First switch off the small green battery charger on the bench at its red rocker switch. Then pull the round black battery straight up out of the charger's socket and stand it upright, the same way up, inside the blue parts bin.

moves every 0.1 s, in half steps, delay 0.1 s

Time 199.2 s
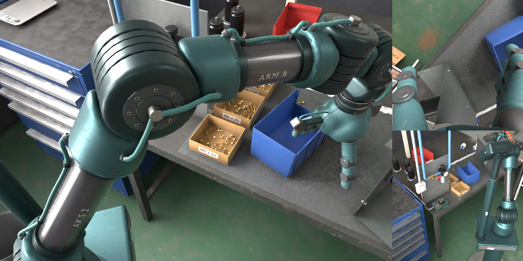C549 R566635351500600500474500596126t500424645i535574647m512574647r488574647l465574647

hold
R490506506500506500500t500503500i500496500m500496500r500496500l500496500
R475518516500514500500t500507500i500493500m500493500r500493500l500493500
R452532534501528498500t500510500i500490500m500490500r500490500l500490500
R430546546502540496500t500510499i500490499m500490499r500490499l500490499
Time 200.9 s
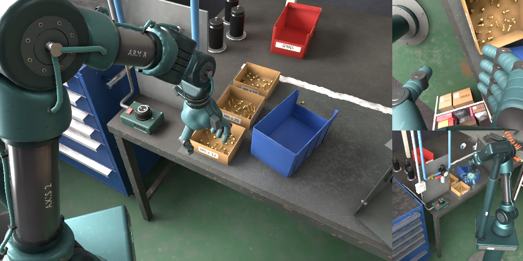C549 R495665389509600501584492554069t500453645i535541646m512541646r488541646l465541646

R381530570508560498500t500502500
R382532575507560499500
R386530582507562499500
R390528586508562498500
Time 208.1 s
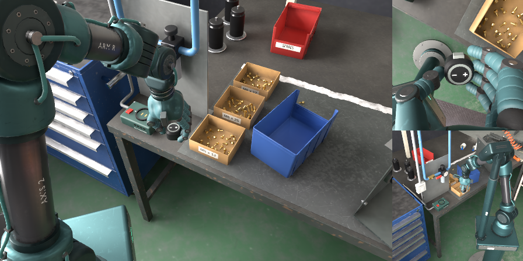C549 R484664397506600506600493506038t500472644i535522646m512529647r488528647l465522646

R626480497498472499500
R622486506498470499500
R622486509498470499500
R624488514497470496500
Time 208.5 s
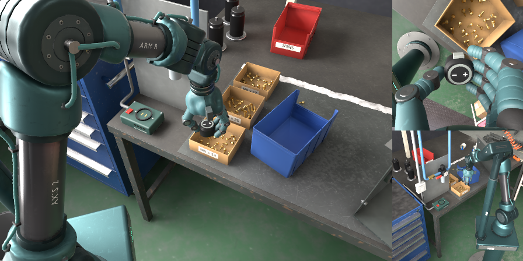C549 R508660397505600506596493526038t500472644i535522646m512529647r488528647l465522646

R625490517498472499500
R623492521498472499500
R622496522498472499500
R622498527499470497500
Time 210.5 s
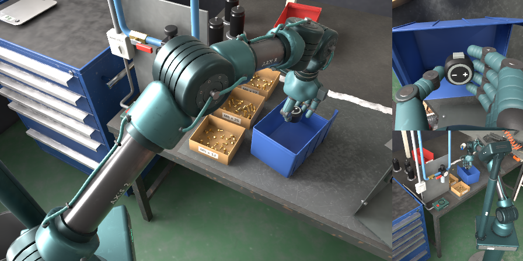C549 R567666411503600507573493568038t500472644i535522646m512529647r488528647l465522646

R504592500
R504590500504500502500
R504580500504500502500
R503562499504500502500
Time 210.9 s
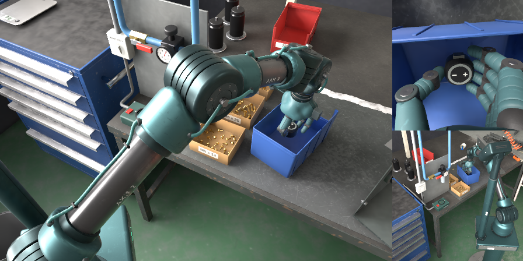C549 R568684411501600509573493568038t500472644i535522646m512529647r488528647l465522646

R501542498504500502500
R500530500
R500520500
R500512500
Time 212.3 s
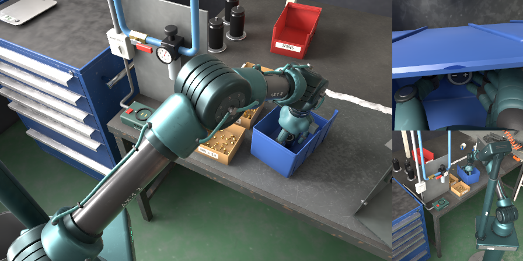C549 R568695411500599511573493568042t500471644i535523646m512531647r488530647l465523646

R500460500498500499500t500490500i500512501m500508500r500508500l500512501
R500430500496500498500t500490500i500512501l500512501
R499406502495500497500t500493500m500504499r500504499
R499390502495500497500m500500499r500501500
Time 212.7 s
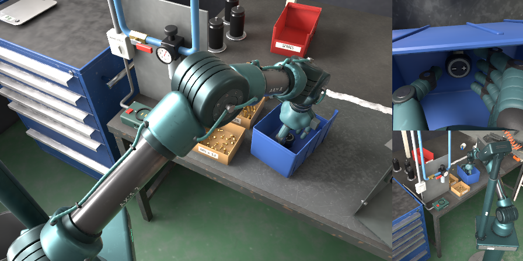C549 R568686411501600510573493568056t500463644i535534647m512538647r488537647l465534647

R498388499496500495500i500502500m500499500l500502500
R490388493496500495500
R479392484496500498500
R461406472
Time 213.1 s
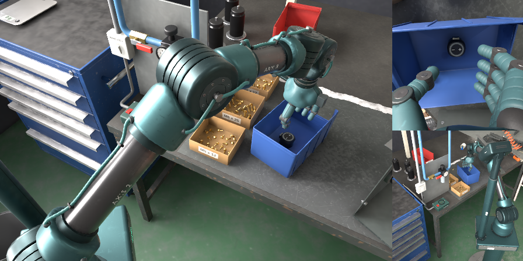C549 R567664410503600507573493568058t500461644i535536647m512538647r488538647l465536647

R447424460498500499500
R447446460
R461464470
R479480484
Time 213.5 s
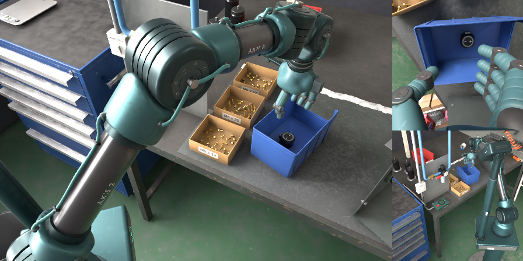C549 R559651404504600506573493568058t500461644i535536647m512537647r488537647l465536647

hold
hold
hold
hold
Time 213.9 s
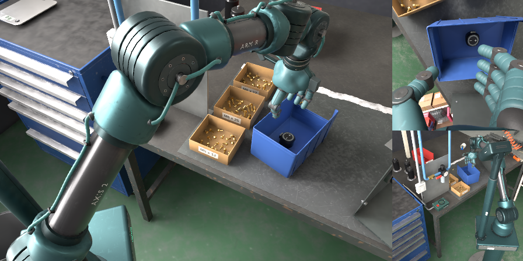C549 R556648402504600506573493568058t500461644i535536647m512537647r488537647l465536647

hold
hold
hold
hold
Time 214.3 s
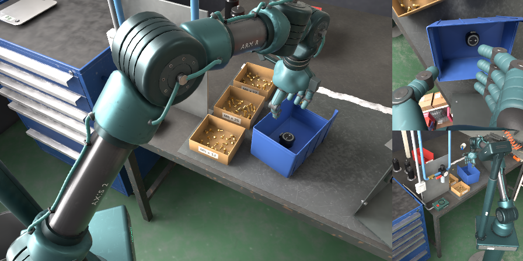C549 R556648402504600506573493568058t500461644i535536647m512537647r488537647l465536647

hold
hold
hold
hold
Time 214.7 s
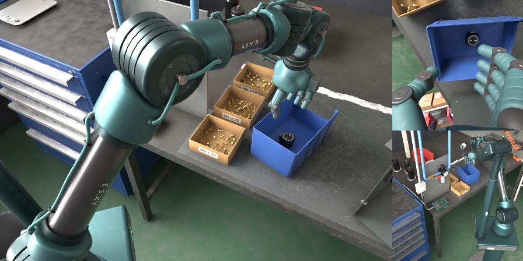C549 R556648402504600506573493568058t500461644i535536647m512537647r488537647l465536647

done
